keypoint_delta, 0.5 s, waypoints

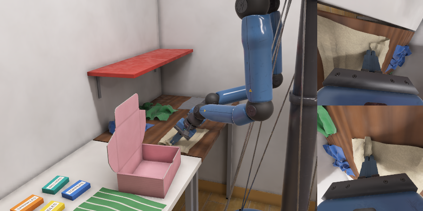R 120 625 1516, -59 76 27, 69 65 -32, 2. L 44 625 1350, -58 77 28, -69 -64 32, 2. Base. Camera 642, -1 31 95, 100 5 0

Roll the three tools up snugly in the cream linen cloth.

R491495505517518492527518488 L489495503524523489520513491 B500500500
